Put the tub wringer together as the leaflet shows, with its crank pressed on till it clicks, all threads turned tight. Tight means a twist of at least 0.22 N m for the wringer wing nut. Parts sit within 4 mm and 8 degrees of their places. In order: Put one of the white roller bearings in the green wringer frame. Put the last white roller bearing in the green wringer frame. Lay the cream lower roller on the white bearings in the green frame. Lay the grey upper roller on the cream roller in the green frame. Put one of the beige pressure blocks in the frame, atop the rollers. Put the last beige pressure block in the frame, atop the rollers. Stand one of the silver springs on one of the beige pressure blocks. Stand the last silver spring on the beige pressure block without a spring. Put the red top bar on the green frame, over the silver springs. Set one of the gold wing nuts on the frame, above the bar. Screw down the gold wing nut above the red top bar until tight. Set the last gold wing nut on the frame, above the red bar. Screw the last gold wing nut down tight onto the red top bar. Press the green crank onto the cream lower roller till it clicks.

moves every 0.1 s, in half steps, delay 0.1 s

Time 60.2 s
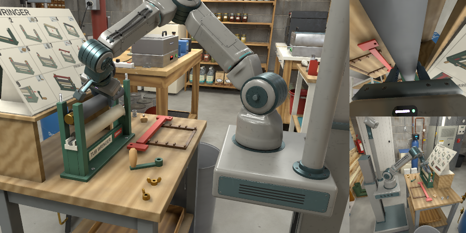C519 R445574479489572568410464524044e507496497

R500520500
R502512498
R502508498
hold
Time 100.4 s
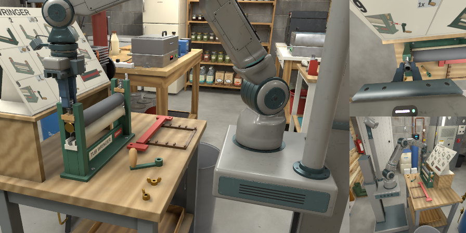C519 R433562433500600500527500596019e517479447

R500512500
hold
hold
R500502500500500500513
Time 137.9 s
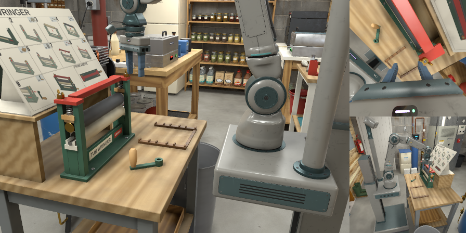C519 R466553496501600501430500572054e544465467

R445502518
R474502552
R510500561
R546500553
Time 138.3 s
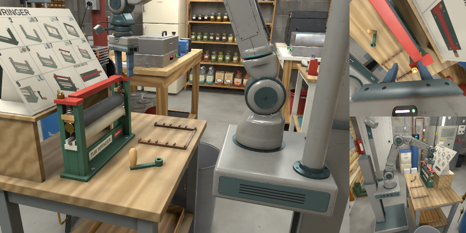C519 R460554501501600500430500572053e537468469

R536502534
R489508513
R454510497
R464508495
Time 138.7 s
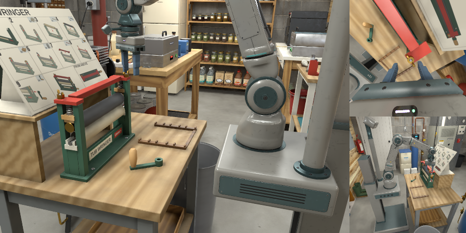C519 R462554506501600500430500571054e538467470

hold
hold
hold
R500500500500540500472
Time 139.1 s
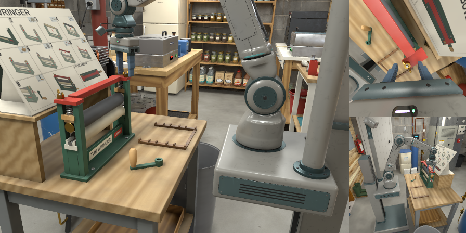C519 R459555506501600501430500572054e535469471

R502500500500582500500e495500484
R500500500500604500500
R498500500500606502500
R498500500500606502500
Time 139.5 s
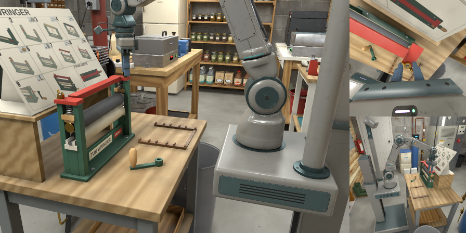C519 R459555506501600500477500597026e534469469

R500500500500604500500
R500500500500604500500
R498500502500606500500
R498500500500606500500
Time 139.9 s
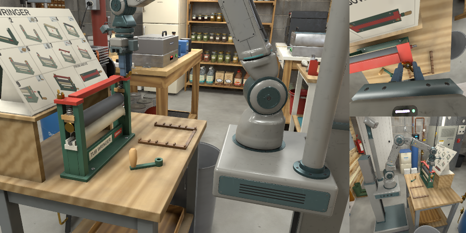C519 R459555506501600500556500583026e533469466

R500500502500606500500
R500500502500606500500
R500500500500600500500
R500500500502576500500
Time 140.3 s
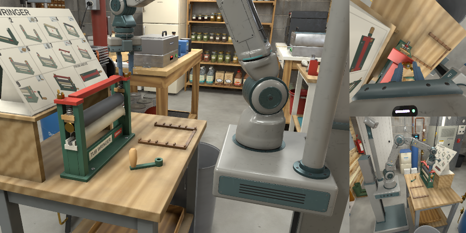C519 R459555506501600500597499524026e531470464

R500500500502548500500
R500500500500532500500
R500500500500530500500e495502490
R500500500500530500500
